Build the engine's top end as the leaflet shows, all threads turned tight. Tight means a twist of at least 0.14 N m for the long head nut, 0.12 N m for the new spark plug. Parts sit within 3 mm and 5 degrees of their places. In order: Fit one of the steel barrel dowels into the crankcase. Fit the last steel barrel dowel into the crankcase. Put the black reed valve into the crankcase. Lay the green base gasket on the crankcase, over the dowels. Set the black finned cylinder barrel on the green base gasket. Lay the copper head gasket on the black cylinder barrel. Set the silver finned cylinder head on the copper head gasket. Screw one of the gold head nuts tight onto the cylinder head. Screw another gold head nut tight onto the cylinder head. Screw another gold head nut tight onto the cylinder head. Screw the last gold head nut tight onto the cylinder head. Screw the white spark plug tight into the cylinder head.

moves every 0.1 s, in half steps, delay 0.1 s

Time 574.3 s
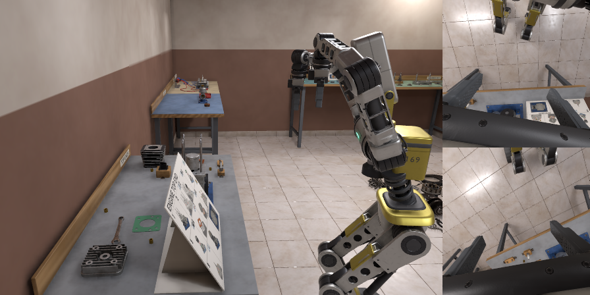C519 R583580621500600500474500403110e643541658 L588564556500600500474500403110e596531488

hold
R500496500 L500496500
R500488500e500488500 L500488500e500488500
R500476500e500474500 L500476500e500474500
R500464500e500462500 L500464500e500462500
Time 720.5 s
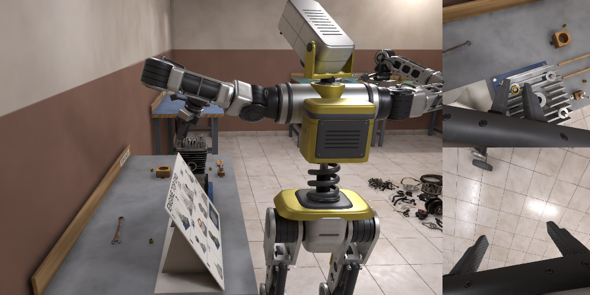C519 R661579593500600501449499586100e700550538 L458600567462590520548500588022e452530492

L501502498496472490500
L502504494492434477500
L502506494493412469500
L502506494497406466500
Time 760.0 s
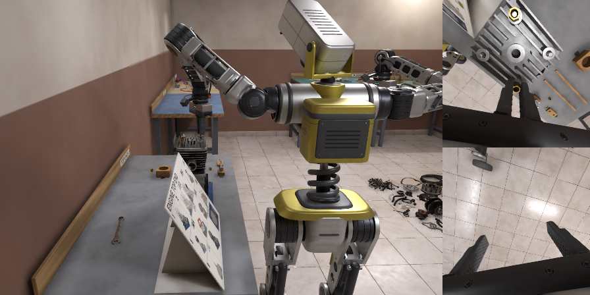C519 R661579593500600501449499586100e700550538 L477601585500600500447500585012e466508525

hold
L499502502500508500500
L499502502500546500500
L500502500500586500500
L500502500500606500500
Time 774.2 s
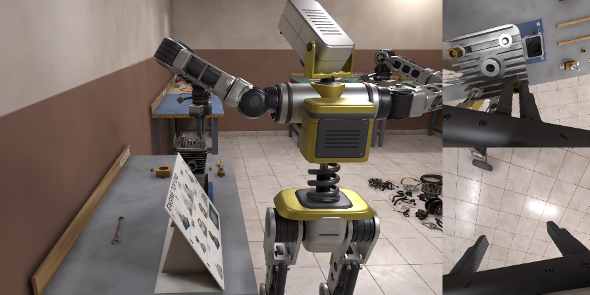C519 R661579593500600501449499586100e700550538 L477602585500600500550500586012e458518521

L500500500499620502500
L500500500500618500500
L500500500500618500500
L500500500499620502500
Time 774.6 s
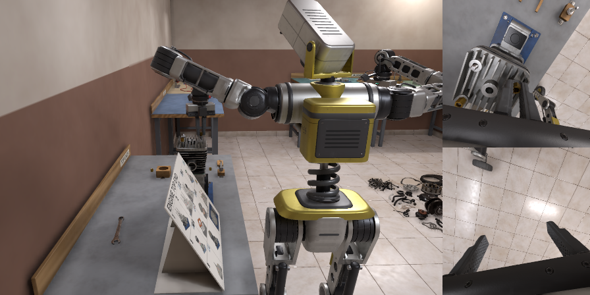C519 R661579593500600501449499586100e700550538 L477602585500600501599500517012e454524520

L498500499499620502500
L498500499499620502500
L498500499499620502500
L498500499499620502500
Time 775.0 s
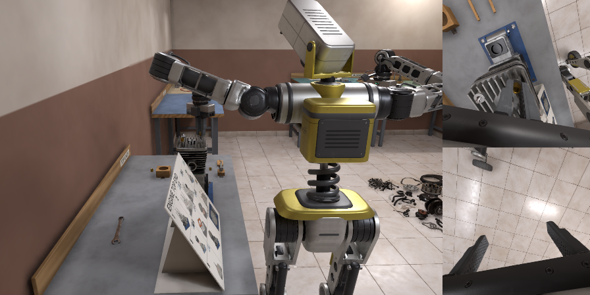C519 R661579593500600501449499586100e700550538 L477602585500600500576500435012e453528520

L498500499499618502500
L498500499499618502500
L498500499499620502500
L498500499499620502500e494516498
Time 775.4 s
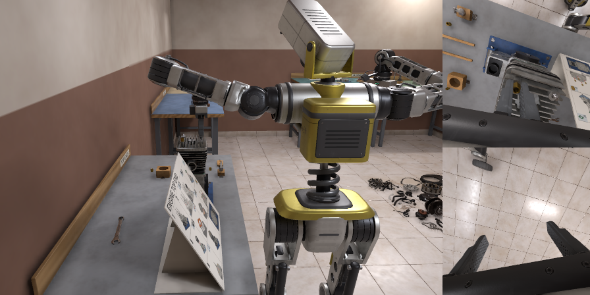C519 R661579593500600501449499586100e700550538 L477602585500600500499500400012e452531519

L497500501499620502500
L497500501499620502500
L497500501499618502500
L497500501500618500500
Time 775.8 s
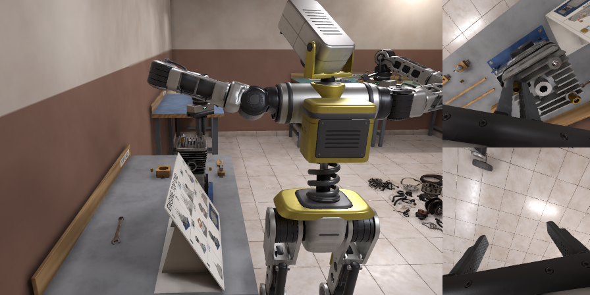C519 R661579593500600501449499586100e700550538 L477602585500600500423500436012e451534519

L499500502500620500500
L499500502500612500500
L499500502502572501500
hold
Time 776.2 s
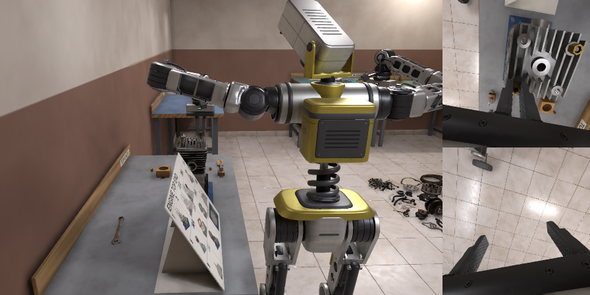C519 R661579593500600501449499586100e700550538 L477602585500600500401500512012e450535519

hold
L499500502500500500500
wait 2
L499500502500500500510
hold
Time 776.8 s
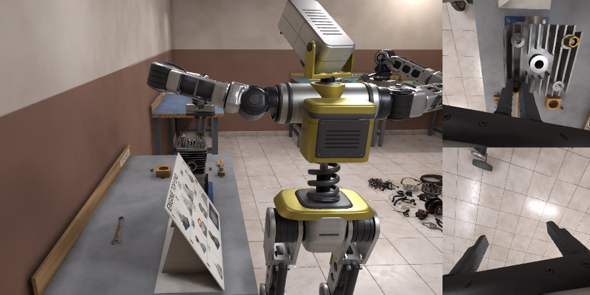C519 R661579593500600501449499586100e700550538 L477602585500600500402500518012e450535519

hold
hold
L501500498500492500500
L500500500500450500500e498506499
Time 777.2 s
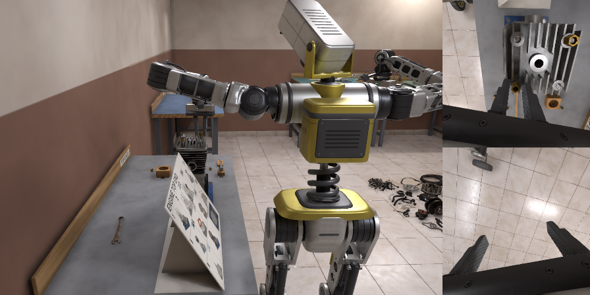C519 R661579593500600501449499586100e700550538 L477602585500600500402500518022e450535519

L500500500500408500500
L500502500500386500500
L502500501500382500500
L500500500500380500500
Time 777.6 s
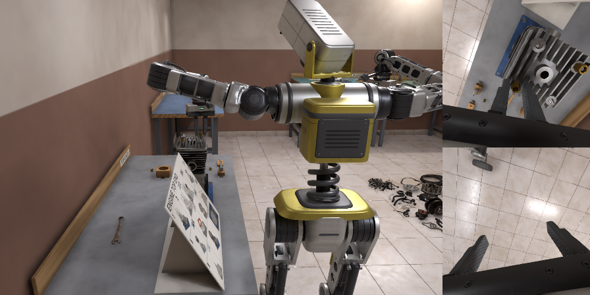C519 R661579593500600501449499586100e700550538 L477602585500600500407500463022e450535519

L500498500502380501500
L500500500503380499500
L500500500501380498500
L500500500500380500500e502494501
